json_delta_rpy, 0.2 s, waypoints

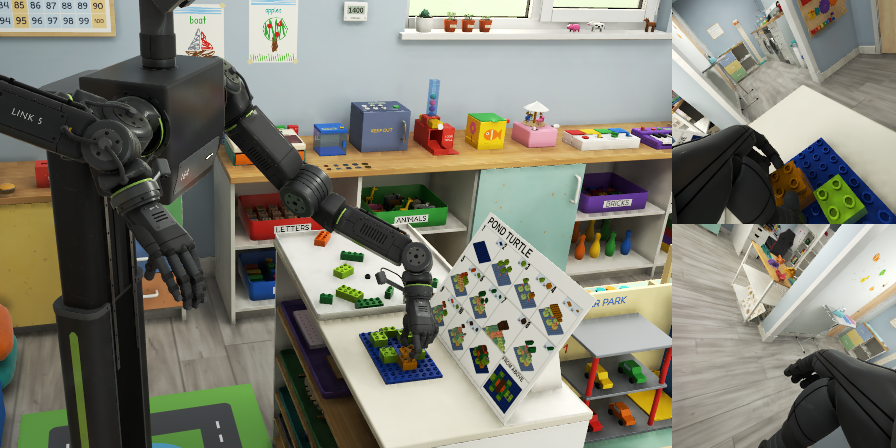R 277 -442 421, -1 0 -100, 92 -39 -1, 81, tips 13 -10 103, 18 89 104, 3 90 105, -11 90 102, -24 88 86. L 559 79 39, -14 -9 -99, -47 88 -1, 17, tips 14 -19 91, 14 -58 92, 5 -38 52, -9 -36 47, -18 -35 43. Base. Camera 675 -1260 910, -19 90 -40, 97 23 5

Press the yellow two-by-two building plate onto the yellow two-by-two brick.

{"right": {"position": {"x": 0.1, "y": -0.2, "z": -0.1}, "thumb": {"thumb_x": -0.1, "thumb_y": 0.1, "thumb_z": 0.0}}, "left": {"position": {"x": -0.4, "y": -0.8, "z": -2.3}, "rotation": {"roll": 0.0, "pitch": 0.0, "yaw": 0.1}, "grip": 0.02, "thumb": {"thumb_x": 0.0, "thumb_y": -10.9, "thumb_z": -5.0}, "index": {"index_x": 2.1, "index_y": 12.4, "index_z": -5.4}, "middle": {"middle_x": 0.0, "middle_y": 0.0, "middle_z": -0.1}, "ring": {"ring_x": -0.2, "ring_y": -0.2, "ring_z": -0.3}, "little": {"little_x": 0.3, "little_y": 0.0, "little_z": 0.0}}, "base": {"forward": -0.1, "left": 0.0, "turn_left": 0.0}}
